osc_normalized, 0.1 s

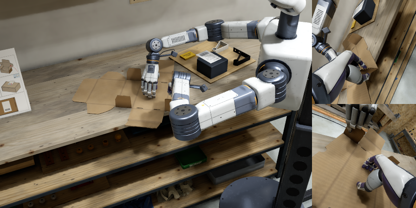R 604 -48 19, 1 -3 -100, -12 99 -3, 52, tips 15 13 125, 21 78 126, 4 82 125, -12 81 122, -27 83 109. L 460 56 53, 20 5 -98, -20 98 1, 7, tips 15 -30 124, 16 -60 126, 6 -44 75, -10 -41 66, -22 -39 59. Base. Camera 73 1402 1121, 27 -75 -61, -95 -32 -3

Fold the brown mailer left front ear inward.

[0.000, 0.000, 0.000, 0.000, 0.000, 0.000, -0.28, 0.000, 0.000, 0.000, 0.000, 0.000, 0.000, 0.000, 0.000, 0.000, 0.000, 0.000, 0.000, 0.000, 0.000, 0.000, 0.000, 0.000, 0.000, 0.000, 0.000, 0.000, 0.99, -0.003, -0.011, 0.000, -0.001, 0.012, 0.000, 0.000, 0.000, 0.000, 0.000, 0.000, 0.000, 0.000, 0.000, 0.000, 0.000, 0.000, 0.000]
